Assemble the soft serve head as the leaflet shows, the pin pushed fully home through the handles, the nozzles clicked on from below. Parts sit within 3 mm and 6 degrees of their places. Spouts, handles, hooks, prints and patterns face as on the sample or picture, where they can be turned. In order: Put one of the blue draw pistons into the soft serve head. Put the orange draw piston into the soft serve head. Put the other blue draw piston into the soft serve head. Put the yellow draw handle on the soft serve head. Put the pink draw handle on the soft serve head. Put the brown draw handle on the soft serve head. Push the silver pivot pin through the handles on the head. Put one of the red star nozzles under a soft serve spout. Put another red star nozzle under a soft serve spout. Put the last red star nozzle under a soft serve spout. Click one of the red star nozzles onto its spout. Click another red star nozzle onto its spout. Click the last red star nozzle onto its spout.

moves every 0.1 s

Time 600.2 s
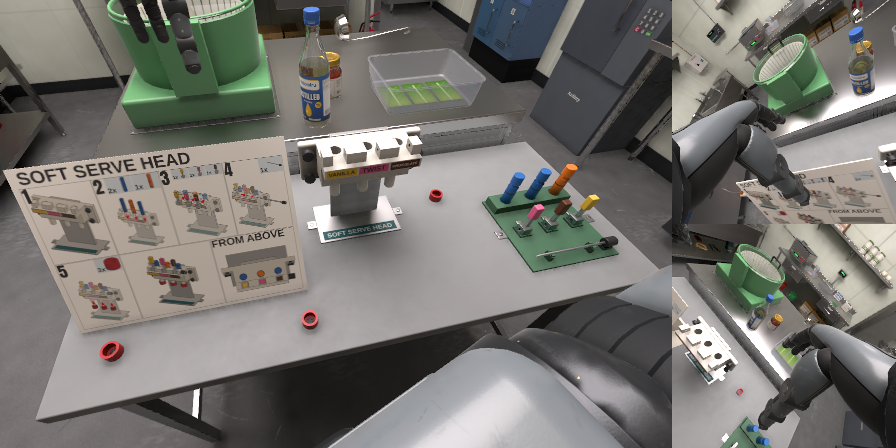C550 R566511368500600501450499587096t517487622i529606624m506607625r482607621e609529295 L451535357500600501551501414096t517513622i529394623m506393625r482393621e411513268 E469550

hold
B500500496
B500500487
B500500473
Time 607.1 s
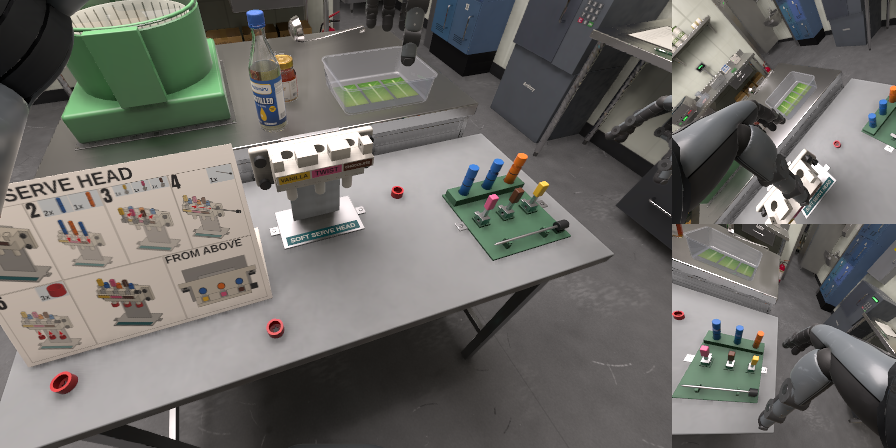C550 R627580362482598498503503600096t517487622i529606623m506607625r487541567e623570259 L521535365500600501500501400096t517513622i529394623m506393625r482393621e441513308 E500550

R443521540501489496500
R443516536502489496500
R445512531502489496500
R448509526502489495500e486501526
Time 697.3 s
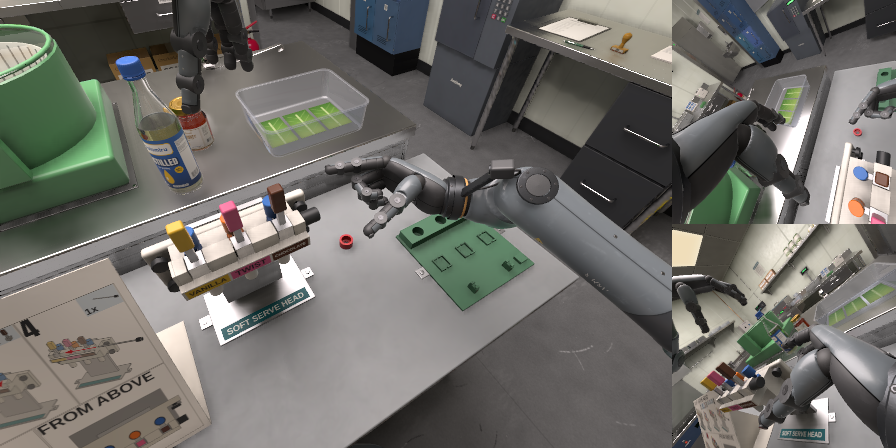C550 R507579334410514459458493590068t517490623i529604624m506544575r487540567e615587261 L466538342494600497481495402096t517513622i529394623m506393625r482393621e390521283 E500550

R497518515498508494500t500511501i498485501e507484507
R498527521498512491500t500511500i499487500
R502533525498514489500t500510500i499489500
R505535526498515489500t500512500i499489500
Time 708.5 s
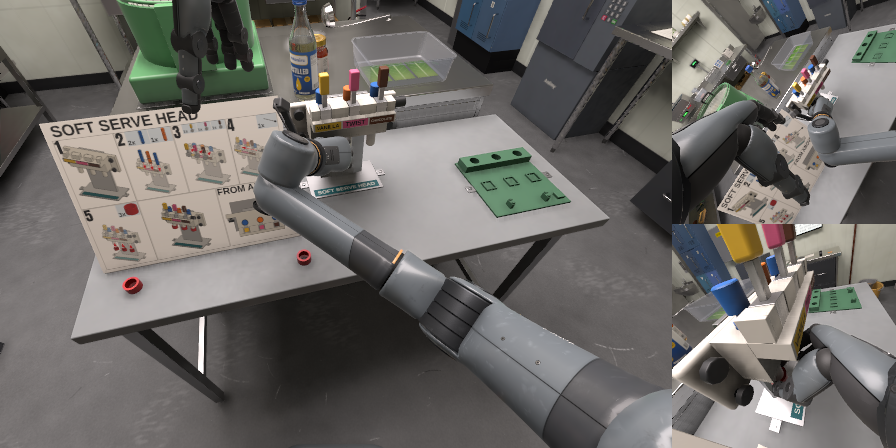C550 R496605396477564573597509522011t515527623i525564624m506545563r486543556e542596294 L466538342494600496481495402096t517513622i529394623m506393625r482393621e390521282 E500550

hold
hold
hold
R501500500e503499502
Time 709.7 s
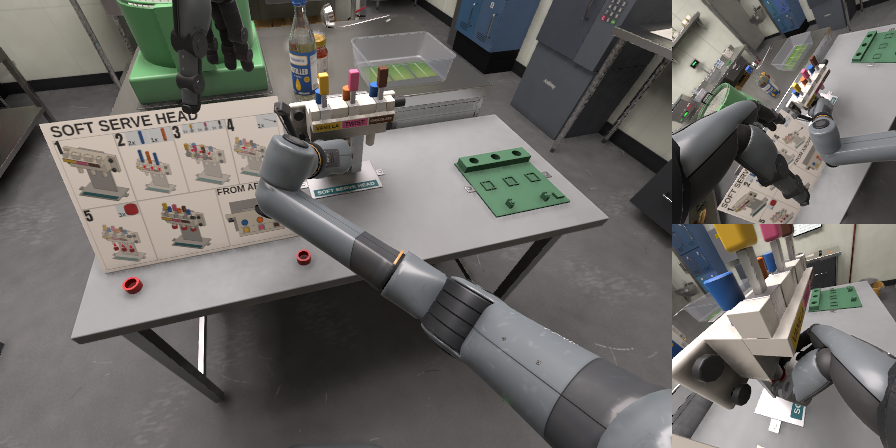C550 R496607397477564574597509522012t517527623i525564624m506545563r486543556e543597295 L466538342494600497481495402096t517513622i529394623m506393625r482393621e390521283 E500550

R501511496
R503508489
R505503483
R504501485
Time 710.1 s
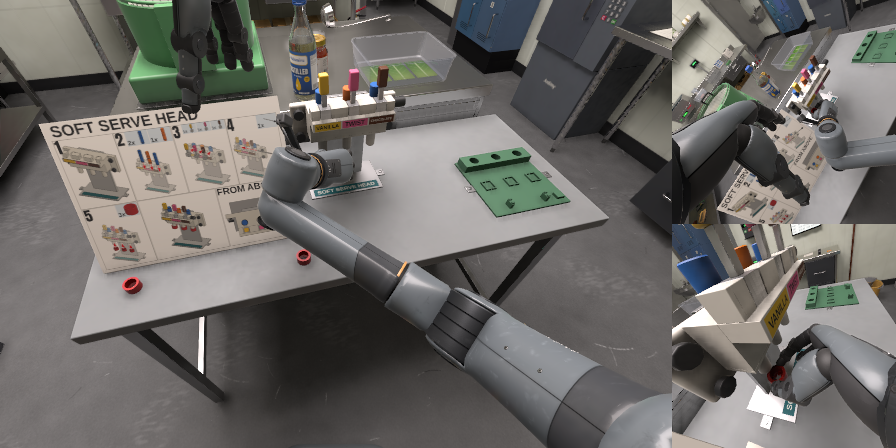C550 R497610392477564574597509523012t517527623i525564624m506545563r486543556e545600291 L466538342494600496481495402096t517513622i529394623m506393625r482393621e390521283 E500550

R503500490
hold
hold
hold
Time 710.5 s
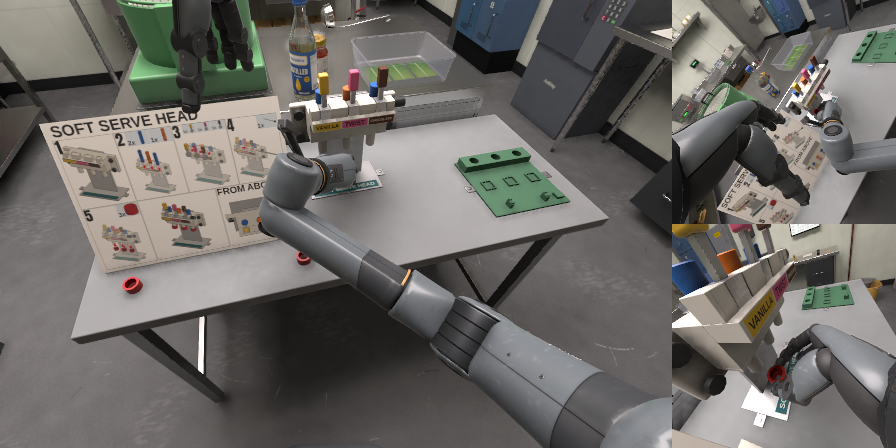C550 R498610390477564574597508523012t517527623i525564624m506545563r486543556e546602290 L466538342494600496481495402096t517513622i529394623m506393625r482393621e390521283 E500550

hold
R499500502
R499500505
R497499510
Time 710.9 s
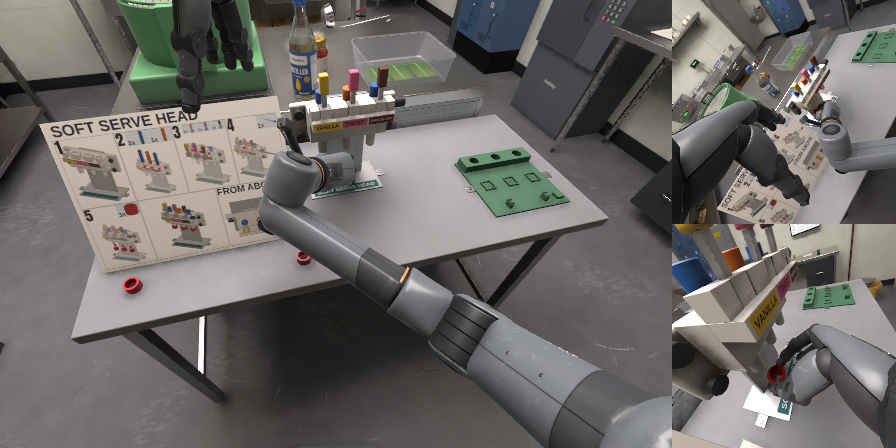C550 R497610392477564574597508522012t517527623i525564624m506545563r486543556e545601291 L466538342494600497481495402096t517513622i529394623m506393625r482393621e390521283 E500550

R496498514
R497496513
R498495509
R499494504
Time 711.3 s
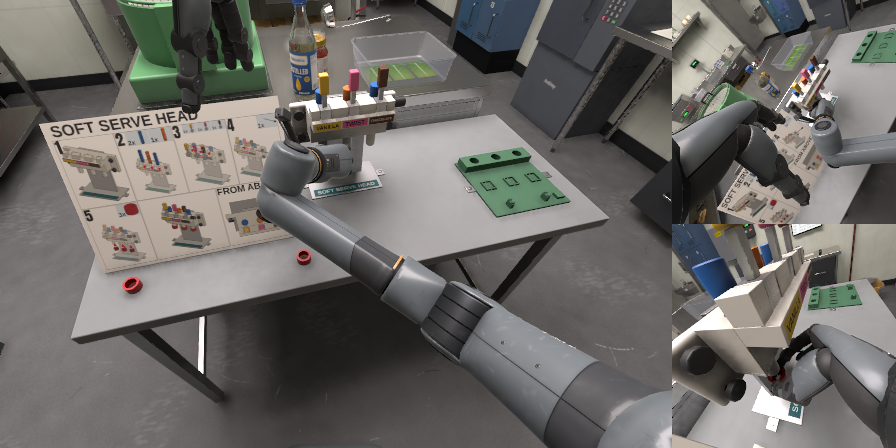C550 R496609396477564574597509522012t517527623i525564624m506545563r486543556e543598293 L466538342494600497481495402096t517513622i529394623m506393625r482393621e390521283 E500550

R500493502
R500492500
R500492500
R500493500e502496503
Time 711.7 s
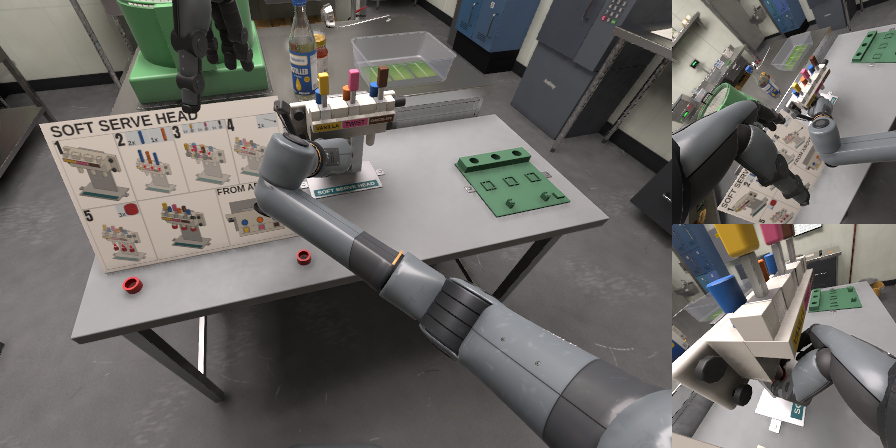C550 R496606397477564573597509522012t516527623i525564624m506545563r486543556e542597294 L466538342494600497481495402096t517513622i529394623m506393625r482393621e390521283 E500550

R500493500
R501493500
R501493500501500500500
hold
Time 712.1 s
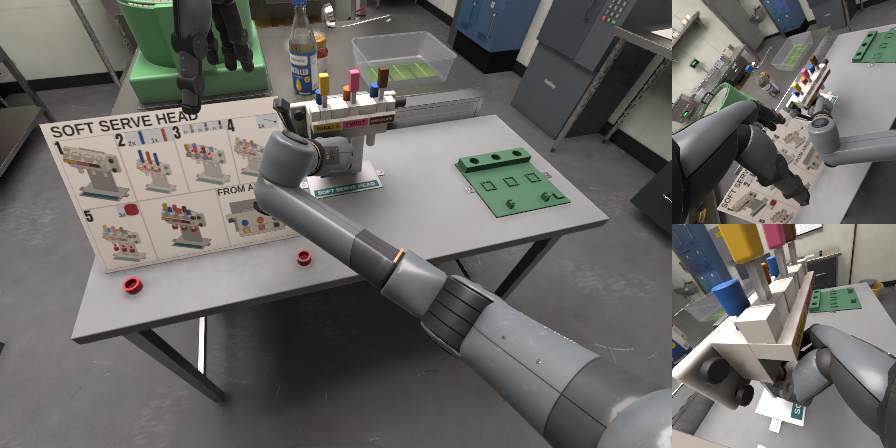C550 R496605396477564573597508523011t515527623i525564624m506545563r486543556e543596295 L466539342494600496481495402096t517513622i529394623m506393625r482393621e390522282 E500550

hold
R501500500
R501504500
R501504500
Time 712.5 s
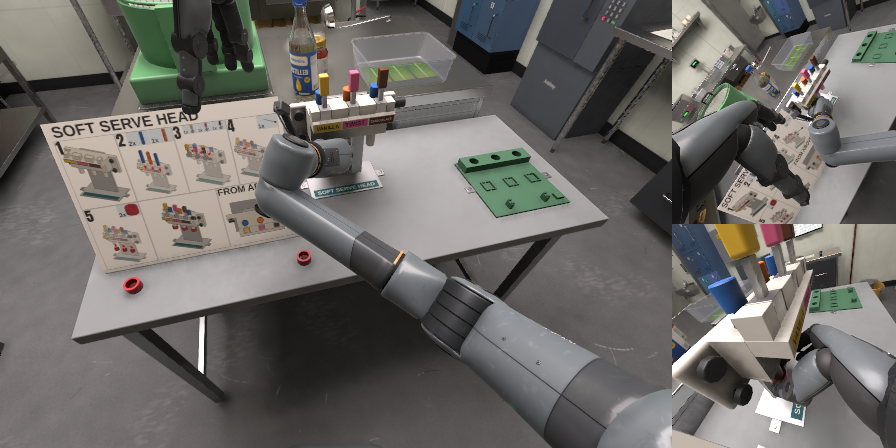C550 R496606397477564574597508523012t516527623i525564624m506545563r486543556e543597295 L466538342494600497481495402096t517513622i529394623m506393625r482393621e390522283 E500550

hold
hold
hold
R500502500
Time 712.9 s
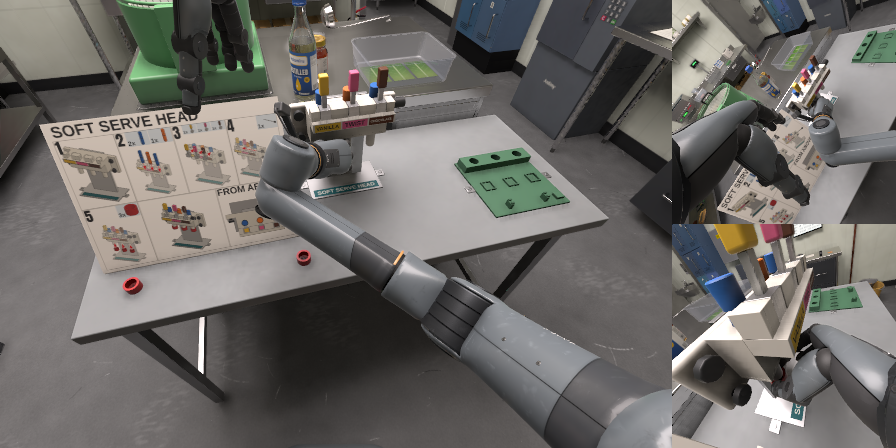C550 R496607397477564574597508523012t517526623i525564624m506545563r486543556e543597294 L466539342494600496481495402096t517513622i529394623m506393625r482393621e390522283 E500550

R500504499
R500508498
R501510496
R503507489
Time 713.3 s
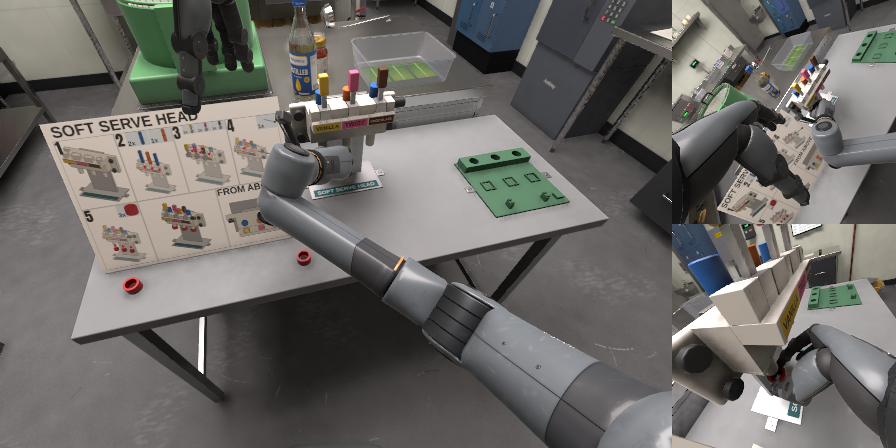C550 R496610395477564574597508523012t517526623i525564624m506545563r486543556e543598293 L466539342494600496481495402096t517513622i529394623m506393625r482393621e390522282 E500550

R504503483
R504501485
R503500491
R501500496
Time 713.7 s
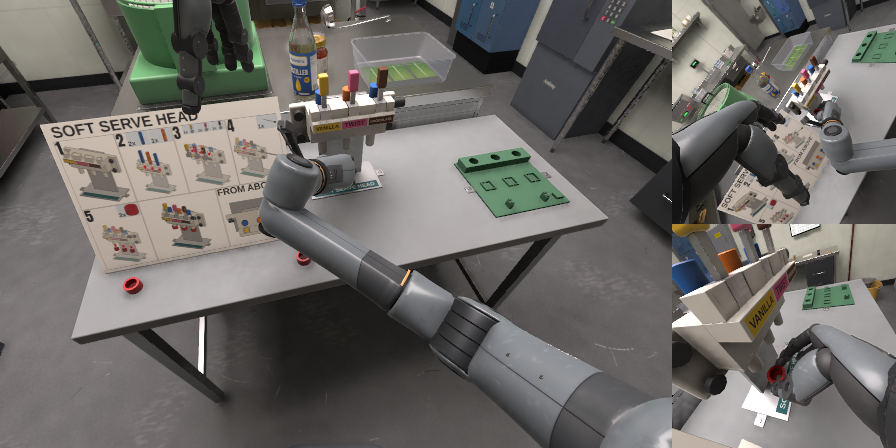C550 R498611390477563574597508523012t517526623i525564624m506545563r486543556e546602290 L466538342494600497481495402096t517513622i529394623m506393625r482393621e390522283 E500550

hold
hold
hold
R500499502
R499499506
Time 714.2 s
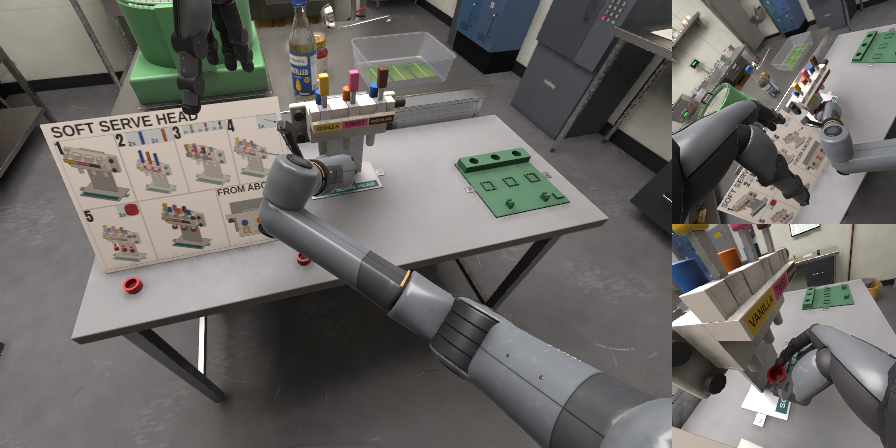C550 R498611390477564574597508523012t517526623i525564624m506545563r486543556e546602290 L466538342494600497481495402096t517513622i529394623m506393625r482393621e390522283 E500550

R498498511
R497498514
R497496512
R497495509
